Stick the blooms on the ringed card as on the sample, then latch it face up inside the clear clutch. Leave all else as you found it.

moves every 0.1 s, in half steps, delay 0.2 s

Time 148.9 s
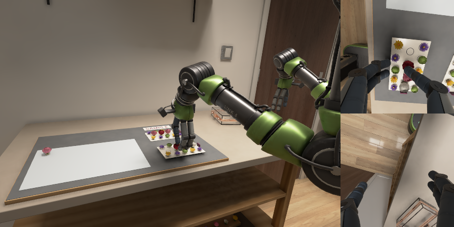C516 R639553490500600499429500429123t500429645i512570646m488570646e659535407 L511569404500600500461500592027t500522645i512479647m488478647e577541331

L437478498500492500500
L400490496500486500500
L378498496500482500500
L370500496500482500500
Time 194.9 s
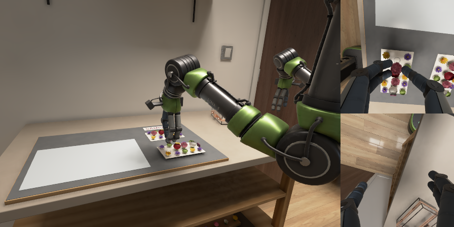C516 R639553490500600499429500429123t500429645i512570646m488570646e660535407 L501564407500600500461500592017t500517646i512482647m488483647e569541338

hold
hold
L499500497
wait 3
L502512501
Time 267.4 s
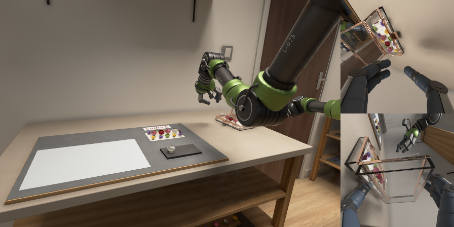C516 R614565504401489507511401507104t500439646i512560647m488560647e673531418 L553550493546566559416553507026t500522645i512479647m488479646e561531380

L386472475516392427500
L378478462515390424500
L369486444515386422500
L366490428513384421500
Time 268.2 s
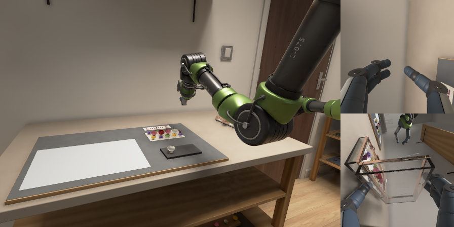C516 R614565504401489507511401507104t500439646i512560647m488560647e673531418 L512542480481537591517593466026t500522645i512479647m488479646e557536364

L421524367504392425500
L440530366501396426500
L462534367500400428500
L478536371499406429500
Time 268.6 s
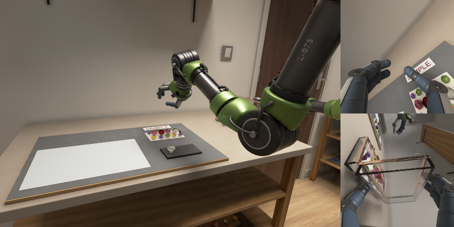C516 R614565504401489507511401507104t500439645i512559647m488560647e673531418 L495546459448551568569573498026t500522645i512479647m488479646e557538357

L496538376497412433500
L508538384497418437500
L520538395497424442500
L528534406495430445500
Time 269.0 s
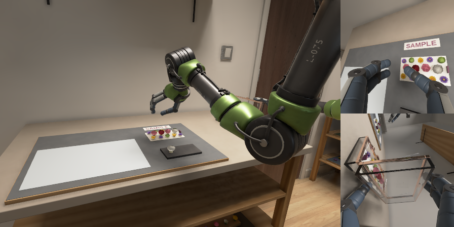C516 R614565504401489507511401507104t500439645i512559647m488560647e673531418 L491552437445575537582541540026t500522645i512479647m488479646e559539351

L534530416495436450500
L537526427496442452500
L537522436496448457500
L537516443496454461500
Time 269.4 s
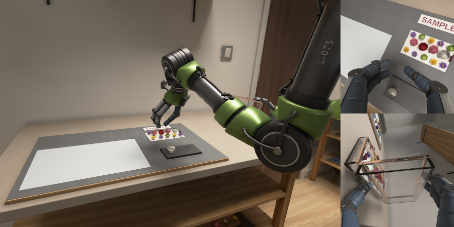C516 R614565504401489507511401507104t500439645i512559647m488560647e673531418 L495559421461591515569518571026t500522645i512479647m488479646e562540346

L537510452497460464500
L534506457496464469500
L532502465497468471500
L530500469496470473500
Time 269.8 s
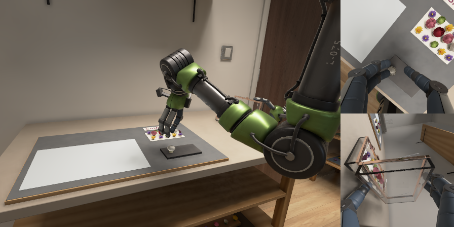C516 R614565504401489507511401507104t500439645i512559647m488560647e673531418 L502562411480598505550506586026t500522645i512479647m488479646e564541342

L529498470495472475500
L527496476496476478500
L518496483499482486500
hold
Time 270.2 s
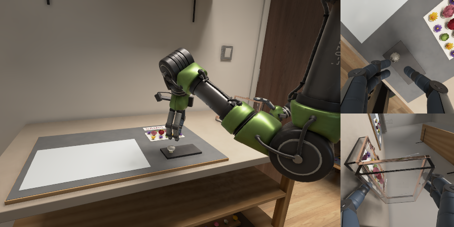C516 R614565504401489507511401507104t500439645i512559647m488560647e673531418 L508562406495600501535501594026t500522645i512479647m488479646e566541340

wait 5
L501500498
hold
hold
L485514503
L469528506498502499500
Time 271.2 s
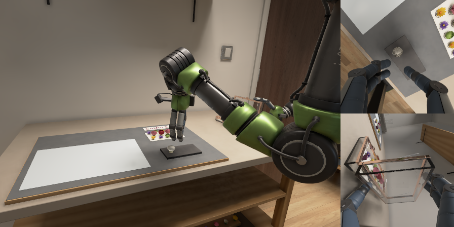C516 R614565504401489507511401507104t500439645i512559647m488560647e673531418 L509562404500600500529500596026t500522645i512479647m488479646e567541340

L466540509
L474544506
L487544502
L494540499
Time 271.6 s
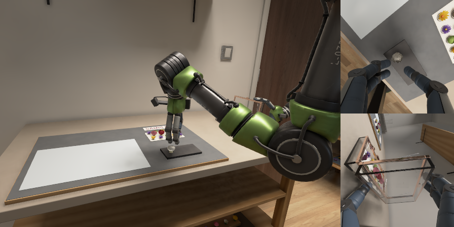C516 R614565504401489507511401507104t500439645i512559647m488560647e673531418 L506565406500600499530501595026t500522645i512479647m488479646e565541341

L499526497
L501514498
L501504498
hold
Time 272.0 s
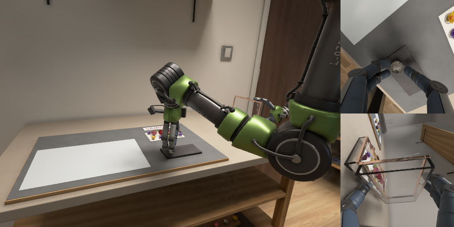C516 R614565504401489507511401507104t500439645i512560647m488560647e673531418 L504572406500600499530501595026t500522645i512479647m488479646e565541341

hold
L501498498503500499500t500496500i500504500m500504500
L498496499503498499500t500495500i500505500m500505500
L498494499i500505500
L500486500t500501500i500501500m500505500
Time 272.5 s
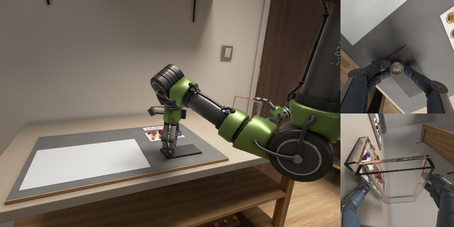C516 R614565504401489507511401507104t500439645i512560647m488560647e673531418 L504573406500600499530500595025t500521645i512479647m488480646e566541340

L501464498t500501500m500502500
L505444503500502500500t500496499i500503499m500502499
L521444529500508500500t500494498
L541458558500516500500i500503499m500500499
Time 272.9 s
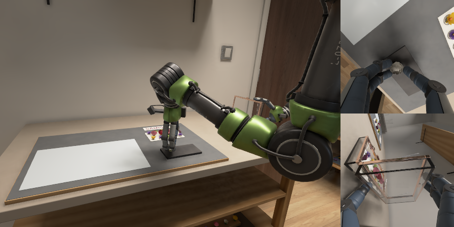C516 R614565504401489507511401507104t500439645i512560647m488560647e673531418 L504571406501600500529500596021t500521646i512482647m488484647e565541341

L561476589500524500500t500496499m500501500
L573488605500530500500i500504499m500502499
L579494615500532500500
L583496617503532499500
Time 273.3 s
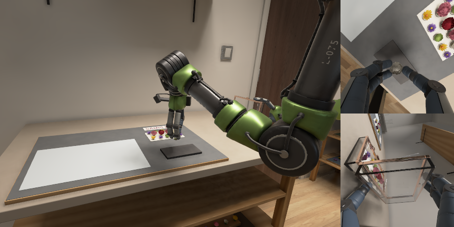C516 R614565504401489507511401507104t500439645i512559647m488560647e673531418 L509563414500600500536500593019t500518645i512482647m488483646e562541344

L582496619503532499500
L582496619503532499500
L581496616501532498500
L581496616501532498500
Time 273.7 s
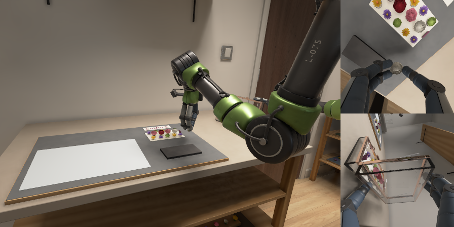C516 R614565504401489507511401507104t500439645i512559647m488560647e673531418 L523562434500600500553500585018t500518645i512482647m488484646e559539353

L583496617503532499500
L582494619503532499500
L583494617502532501500
L580494618502532501500
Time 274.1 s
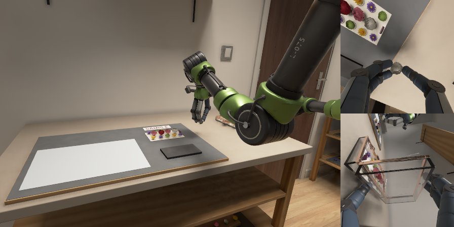C516 R614565504401489507511401507104t500439645i512559647m488560647e673531418 L537562454500600500568500574018t500518645i512482647m488484646e557536367

L581496616502532501500
L582496614501530498500
L588496602501526498500
L596496588503522499500
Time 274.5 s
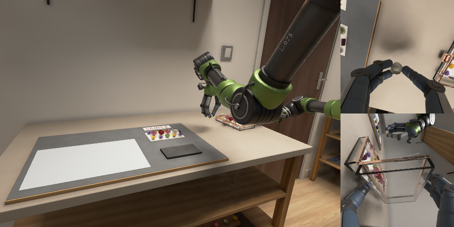C516 R614565504401489507511401507104t500439645i512559647m488560647e673531417 L551562474500600500580500559018t500518645i512482647m488484646e558528383

L609498563503514499500
L619500541
L625502526
L624504519
